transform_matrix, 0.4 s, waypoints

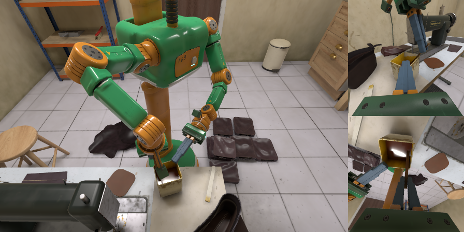R 266 -306 141, -30 17 -94, -46 -89 -1, 8. L 315 -253 113, 15 -97 -19, -99 -16 1, 0. Camera 554 -475 647, -52 48 -71, 70 72 -3
right matrix: 0.835 -0.463 -0.298 0.266 -0.430 -0.886 0.171 -0.306 -0.343 -0.014 -0.939 0.141; gripper: 0.008
left matrix: 0.045 -0.987 0.155 0.315 -0.186 -0.160 -0.969 -0.253 0.982 0.014 -0.190 0.113; gripper: 0.000

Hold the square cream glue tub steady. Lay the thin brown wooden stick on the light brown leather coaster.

right matrix: 0.833 -0.463 -0.302 0.262 -0.430 -0.886 0.173 -0.302 -0.348 -0.015 -0.938 0.162; gripper: 0.005
left matrix: 0.044 -0.987 0.155 0.315 -0.189 -0.160 -0.969 -0.254 0.981 0.014 -0.193 0.112
